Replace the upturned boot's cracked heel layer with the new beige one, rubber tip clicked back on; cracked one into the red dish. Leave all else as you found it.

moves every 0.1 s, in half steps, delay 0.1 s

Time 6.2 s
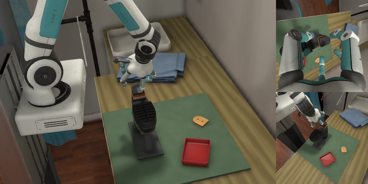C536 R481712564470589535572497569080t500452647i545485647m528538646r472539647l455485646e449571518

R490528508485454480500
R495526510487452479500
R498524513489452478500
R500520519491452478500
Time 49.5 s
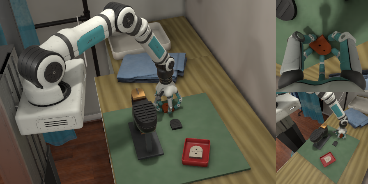C536 R513790616500600500480500598062t500462647i537488647m523531647r477532647l463488647e473646569

Rt500500499i495502500m499499500l505501500
Rt500500499i495502500l505502500
Ri495502500l505502500
Rt500503499i497501499m497496498r502497499l503501499
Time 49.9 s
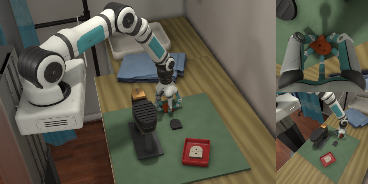C536 R513790616500600500480500598061t500462647i532489647m523531647r477532647l467489647e473646569

Rt500508498i491503496m493490496r507491497l510503496
Rt500513496i484505493m489484493r511485494l517505493
R497488499t500514495i482505492m488483492r512484493l519506491
R497476499
R497456499l518505492
R499436498m487485493
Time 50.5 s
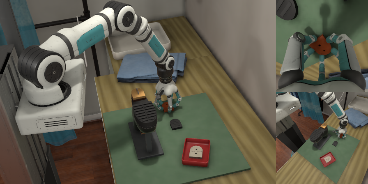C536 R513787616500600500480500598057t500464646i530490646m522529646r478530646l469490646e472644569

R499416498
R497404497
R496398495
R493396492
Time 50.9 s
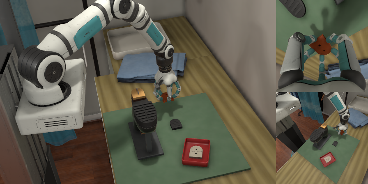C536 R513770616500600501480500598057t500464646i530490646m522529646r478530646l469490646e471628567

R489398485
R482402478
R473406469
R463412459
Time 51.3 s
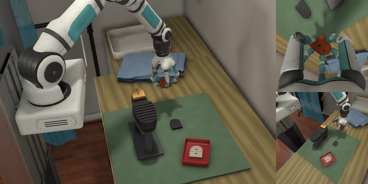C536 R511748613500600501480499598057t500464646i530490646m522529646r478530646l469490646e466610561

R456424449
R448436439l518503492
R442450433
R438462428
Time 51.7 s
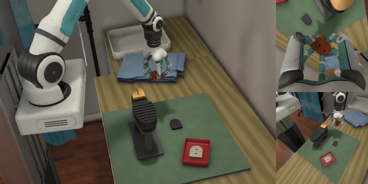C536 R500730601500600501480499598057t500464646i530490646m522529646r478530646l469490646e455588549

R435476425498498501500
R436486427
R443498437
R456508451
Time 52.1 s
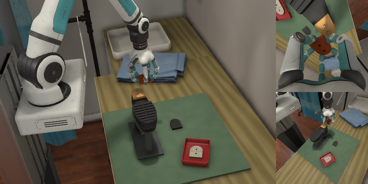C536 R488726587500600500479500598057t500464646i530490646m522529646r478530646l469490646e449580542

R475516470
R489518487i482503492m487486493r512486493
hold
R499502498
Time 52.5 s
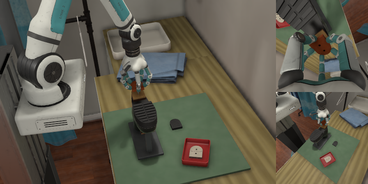C536 R482729580500600500479500598057t500464646i530490646m522529646r478530646l469490646e448579541

hold
hold
hold
R499504496
R499512496
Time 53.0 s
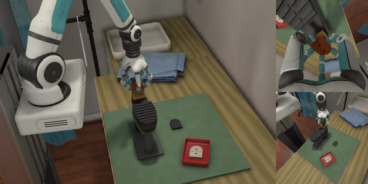C536 R482730580500600500479500598057t500464646i530490646m522529646r478530646l469490646e448579541

R497514499
R497514499
R499514498
R499514498
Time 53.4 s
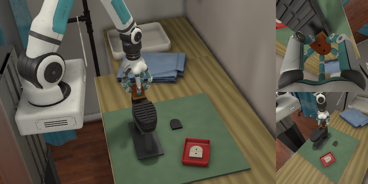C536 R482733580500600500479500598057t500464646i530490646m522529646r478530646l469490646e449581543

R499514496
R497512497
R497506499
R499502498
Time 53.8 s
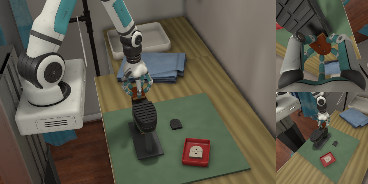C536 R482736580500600500479500598057t500464646i530490646m522529646r478530646l469490646e451583545

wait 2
Rt500507498i491501497m493493497r506493497l510502497
R499498496t500501500i499500500m500499500r500499500l501500500
Rt500499500i501500500m500501500r500501500l499500500
R499498498
R497496499t500499500m500501500r500500499
R497494499t500499500i501499500r499500500l499499500
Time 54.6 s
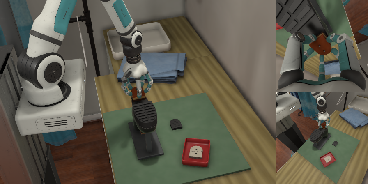C536 R482736580500600500479500598061t500462647i532490646m523531647r477531647l467489647e451583545

R499486496t500495500i505498500m503504500r497504500l495498500
R499476496t500492500i511496500m504506500r495507500l489496500
R499462498t500494500r497506500l491497500
R504454499t500498500i506498500m502503500r499502500
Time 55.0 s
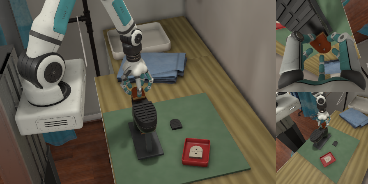C536 R482733580500600500479500598070t500457647i537488647m525534647r474535647l462487647e450581543

R521456499
R541466503
R566486508
R585504510
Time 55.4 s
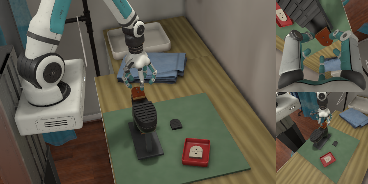C536 R488724581500600500479500598075t500455647i543486647m527537647r473537647l457486647e450579539

R594520509
R594532509
R583550508
R570568506
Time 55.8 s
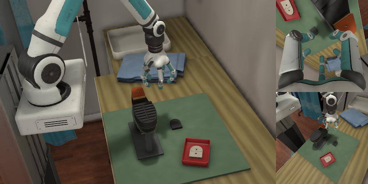C536 R509730583499600500479500598075t500455647i543486647m527537647r473537647l457486647e463589543

R550582504
R534592501
R519598500
R508600499
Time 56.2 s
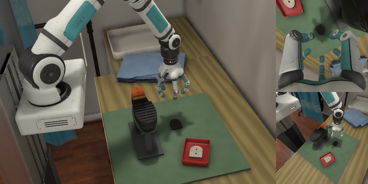C536 R520750585499600500479500598075t500455647i543486647m527537647r473537647l457486647e475606549

R499600498
R497596497
R497584499
R497568499
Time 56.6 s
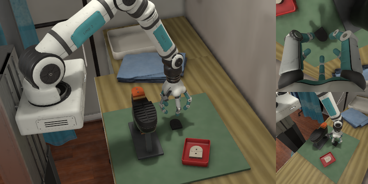C536 R521769585499600499479500598075t500455647i543486647m527537647r473537647l457486647e480619553

R497544497
R499524496
R499510498
hold
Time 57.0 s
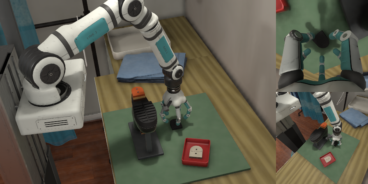C536 R521781585500600500479500598075t500455647i543486647m527537647r473537647l457486647e482628555

R497498499
hold
hold
R499506496t500501500i499500500m499499500r501499500l501501500
R499514496t500505499i494502499m496494499r504495499l506502499
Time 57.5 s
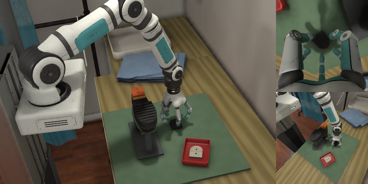C536 R521782585500600500479500598075t500455647i543486647m527537647r473537647l457486647e482629555

R499524496t500501500i499500500m499498500r501499500l502501500
R499528496
R499524496t500499500
R499516498t500502500i499501500m499498500r501499500l502500500
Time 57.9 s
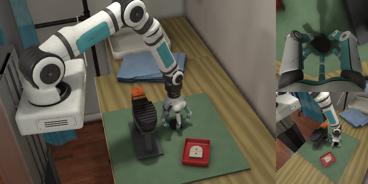C536 R521787584500600500479500598070t500457647i541486646m525534647r475535646l459487647e483633555

R499508498t500505500i496502500m497496500r503496500l505502500
Rt500505500
R497498499t500505500i496501500m497496500r503496500l505502500
R497498499t500505500i496501500m497496500r503496500l505501500
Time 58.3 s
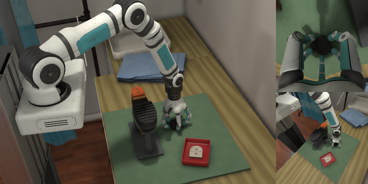C536 R521789584500600500479500598062t500461647i538488646m523531647r477532646l463488647e484636555

Rt500505500i496501500m496496500l505501500
Rt500499500i496501500m499500500r500501500l505501500
Ri496501500r500501500l505502500
Rt500499499i496501500l501500500
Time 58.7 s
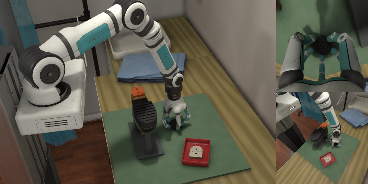C536 R521789584500600500479500598059t500463647i533489646m522530647r477531647l468489647e484636555

Ri496501500
Ri496502500
Rt500511497i487504495m490487494r509487495l516505494
Rt500521491i474509485m482475485r518475486l530510484
Rt500528486i464512475m476467476r524468477l539513474
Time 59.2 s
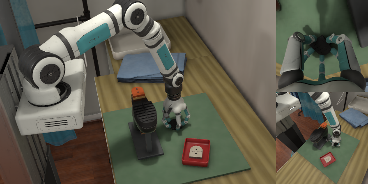C536 R521789584500600500479500598055t500464646i529491646m521528646r479529646l470490646e484636555

R499488498i465511477m476469478r523470479l537512476
R499474498i467510479l536510477
R497452499i467509479
R497430499
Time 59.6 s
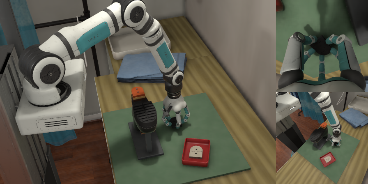C536 R521784584500600500479500598053t500465645i528492645m521527646r479528645l472491646e483631555

R499410498
R499398496
R497392497
R495392497
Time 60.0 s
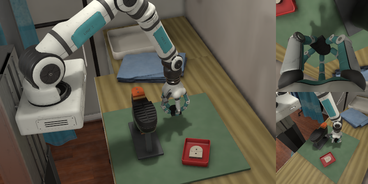C536 R521766584500600500479500598053t500465645i528492645m521527646r479528645l472491646e479618552

R489394497
R480396496
R462402494i467508479m475471478r523471479l536508477
R444410491
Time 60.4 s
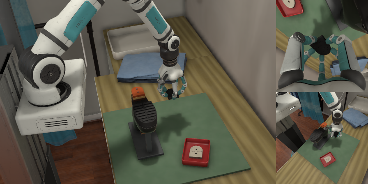C536 R518742584500600500479500598053t500465645i528492645m521527646r479528645l472491646e471600547

R425426491
R412442489
R403460488r524472480
R401476487
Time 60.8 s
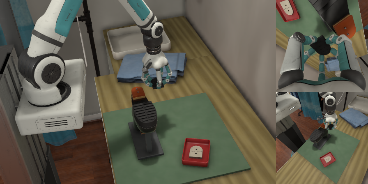C536 R498727582501600500479500598053t500465645i528492645m520527645r479528645l472491646e454582540

R411494487
R431506489
R460514492
R482518496
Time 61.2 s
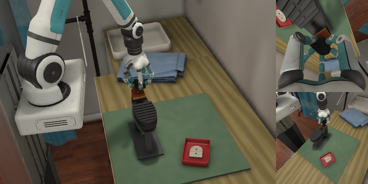C536 R482728580501600500479500598053t500465645i528492645m520527645r479528645l472491646e447578540

R495512497i467507480l536508477
R499504498
hold
hold
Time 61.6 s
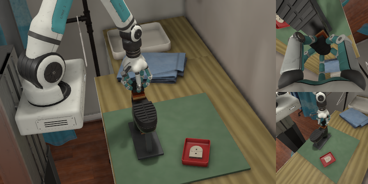C536 R482730580500600500479500598054t500465645i528492645m521527646r479528645l471491646e448579541

hold
R497502497i466507479r525472480
R497508497
R499512496
R499512496t500527486l538507476
